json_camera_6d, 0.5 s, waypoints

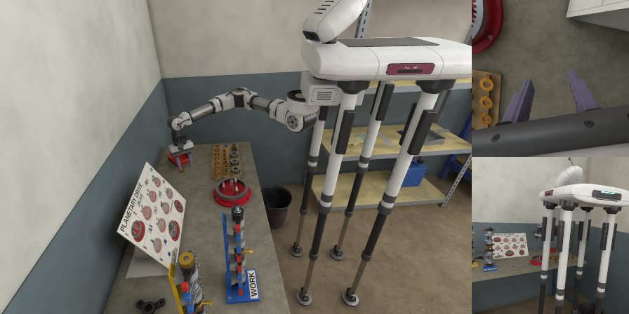R -254 46 1253, 13 91 39, -88 28 -38, 47. Base. Camera 845, -3 -84 -54
{"arm": {"position": [-0.254, 0.046, 1.253], "rotation": [0.459, 0.292, -0.839, -0.879, 0.285, -0.382], "gripper": 0.047}, "base": [0.000, 0.000, 0.000]}

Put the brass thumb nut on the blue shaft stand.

{"arm": {"position": [-0.320, 0.044, 1.430], "rotation": [0.444, 0.472, -0.761, -0.895, 0.261, -0.361], "gripper": 0.047}, "base": [0.000, 0.000, 0.000]}
